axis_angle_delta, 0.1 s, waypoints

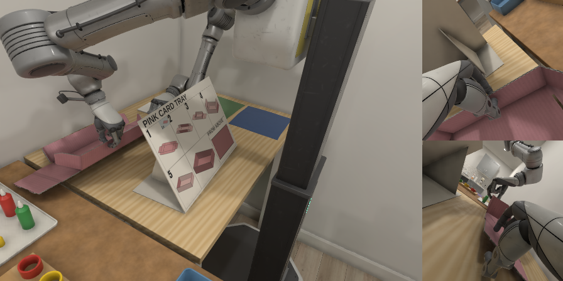R 494 -11 32, -1 53 -85, -1 85 53, 29, tips 14 19 122, 17 82 124, 7 47 80, -11 43 71. L 460 272 88, 11 0 -99, 99 5 11, 0, tips 19 -44 122, 19 -59 123, 7 -49 68, -11 -46 61. Base. Camera -196 785 630, 40 -74 -54, -86 -51 7

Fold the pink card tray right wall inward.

right position: -0.1 2.0 -0.4; rotation: -0.58 -0.72 -0.38 0.2; gripper: 3.0; thumb: 0.0 0.0 0.0; index: 0.0 0.1 0.0; middle: 0.0 0.0 0.1; ring: -0.1 0.0 0.0
left position: 0.0 0.0 0.0; thumb: 0.1 -0.9 -0.4; index: 0.1 0.8 -0.4; middle: 0.0 0.0 0.0; ring: 0.0 0.1 0.1
base: 0.0 0.0 0.0
